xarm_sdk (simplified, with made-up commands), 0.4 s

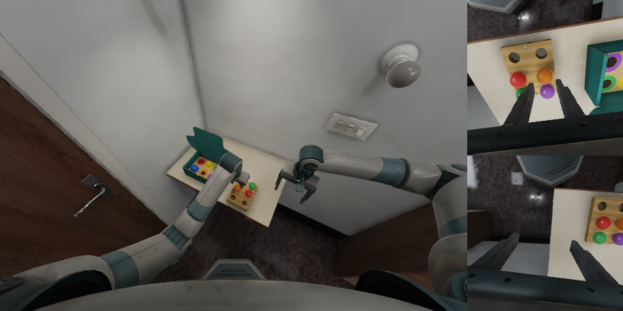R 453 -255 167, 0 0 -100, 55 83 0, 110. L 541 -22 102, 21 -12 -97, 48 88 0, 45. Base. Head 0 50. Camera 132 -2 826, 64 0 -77, 0 -100 0
right.set_servo_cartesian([452.8, -254.8, 167.4, -180.0, 0.1, 146.5])
right.set_gripper_position(727)
left.set_servo_cartesian([541.2, -21.8, 102.4, 180.0, 14.1, 151.5])
left.set_gripper_position(301)
base.move(0.0, 0.0, 0.0)
head.move(0.0, 50.1)

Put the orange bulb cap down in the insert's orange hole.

right.set_servo_cartesian([452.5, -255.1, 167.4, -180.0, 0.1, 146.5])
left.set_servo_cartesian([541.4, -22.0, 76.1, 180.0, 14.0, 152.0])
left.set_gripper_position(334)
